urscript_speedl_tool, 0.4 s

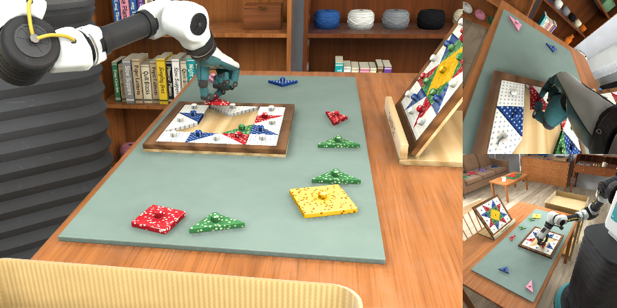R -46 364 1168, 0 100 0, 56 0 83, 3, tips 18 34 106, 18 58 108, 7 45 64, -10 42 58, -22 42 52. Base. Camera 414, -1 39 92, 100 3 0

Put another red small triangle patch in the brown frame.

speedl(in_tool([0.000, 0.005, 0.003, 0.00, 0.00, 0.00]), a=5)
rq_move(254)
set_thumb([0.000, 0.000, 0.000])
set_index([0.000, 0.000, 0.000])
set_middle([0.000, 0.000, 0.000])
set_ring([0.000, 0.000, 0.000])
set_little([0.000, 0.000, 0.000])
set_base([0.000, 0.000, 0.000])
